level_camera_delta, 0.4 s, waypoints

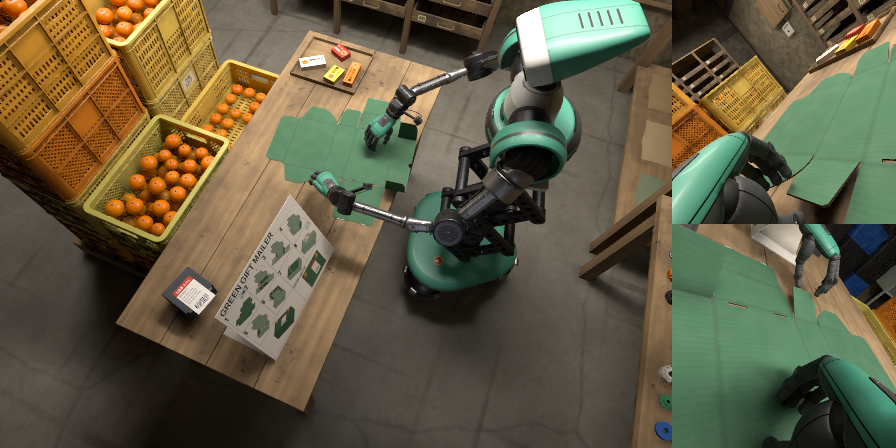R 185 1391 1065, -1 100 0, -82 -1 -57, 40, tips 15 21 125, 21 76 126, 4 75 126, -12 73 122, -28 75 109. L -28 1365 857, -19 93 32, 47 37 -80, 35, tips 15 -22 125, 21 -72 125, 4 -72 126, -13 -73 122, -28 -75 109. Base. Camera 1409, 1 89 46, 100 -1 0

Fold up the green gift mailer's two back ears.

R503512503500500499514t500488500i501502500m500501500r500500500l500498500 L499519500500500500501t500501500i500501500m500500500l500501500 B500500500
